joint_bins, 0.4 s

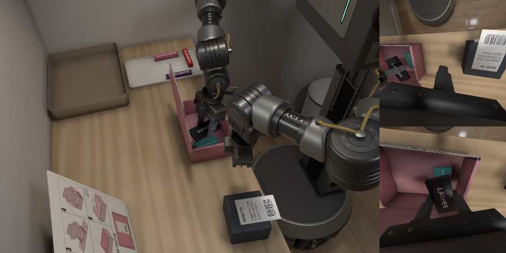R joints 78 -8 -102 74 -72 -18 152, 509 63 898, 17 5 -98, -32 95 0, 48. L joints 82 44 -96 110 -72 -6 140, 470 251 953, 0 -17 -99, 26 95 -16, 0. Torso joints 836. Camera 713 780 1770, -13 -64 -76, -97 24 -3

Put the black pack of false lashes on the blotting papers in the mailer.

127 125 128 124 128 129 127 99 128 129 128 128 128 128 127 0 128
